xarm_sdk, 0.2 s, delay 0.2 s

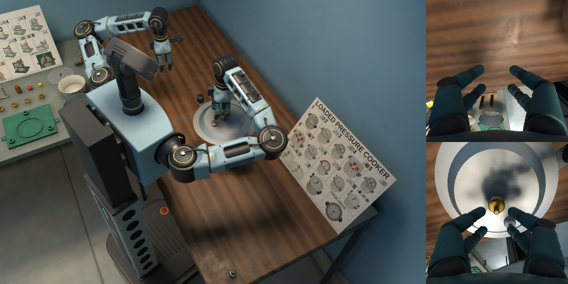R 360 -69 238, -7 4 -100, -53 -85 0, 34, tips 19 -25 131, 19 25 131, -19 26 131, -19 -25 131. L 363 296 233, 0 0 -100, -41 -91 0, 39, tips 18 28 131, 19 -28 131, -19 -27 131, -19 27 131. Base. Camera -290 -797 1282, 40 47 -78, 76 -65 0
right.set_servo_cartesian([359.8, -68.8, 237.9, 180.0, 4.5, -31.9])
right.set_gripper_position(258)
right.move_thumb(19.1, -25.1, 130.9)
right.move_index(18.6, 25.0, 130.5)
right.move_middle(-18.6, 25.6, 131.2)
right.move_ring(-18.6, -25.1, 130.7)
left.set_servo_cartesian([363.4, 295.7, 232.8, -179.9, 0.1, -24.0])
left.set_gripper_position(300)
left.move_thumb(18.0, 27.7, 131.3)
left.move_index(18.6, -27.9, 131.0)
left.move_middle(-18.6, -27.5, 131.2)
left.move_ring(-18.6, 27.3, 130.9)
base.move(0.0, 0.0, 0.0)

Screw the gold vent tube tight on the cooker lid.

right.set_servo_cartesian([358.6, -70.5, 238.3, 179.9, 4.5, -24.5])
right.set_gripper_position(257)
right.move_thumb(19.0, -24.6, 130.4)
right.move_index(18.6, 25.2, 130.5)
right.move_middle(-18.6, 25.3, 130.9)
right.move_ring(-18.6, -25.3, 130.5)
left.set_servo_cartesian([363.6, 295.5, 232.8, -179.8, 0.2, -24.0])
left.set_gripper_position(301)
left.move_index(18.6, -27.6, 131.0)
left.move_middle(-18.6, -27.3, 131.2)
left.move_ring(-18.6, 27.2, 131.2)
base.move(0.1, -0.1, 0.0)
